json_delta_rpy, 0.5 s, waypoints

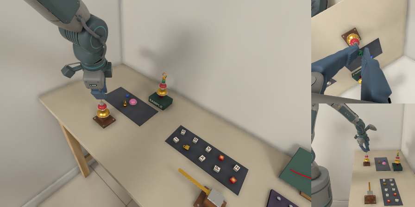R 502 170 139, 27 21 -94, 75 57 34, 13. Camera 192 -191 503, 67 32 -66, 51 -86 10

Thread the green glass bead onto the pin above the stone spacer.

{"arm": {"position": {"x": -7.6, "y": -3.2, "z": -0.3}, "rotation": {"roll": -0.2, "pitch": 0.4, "yaw": 0.0}, "grip": 0.12}}
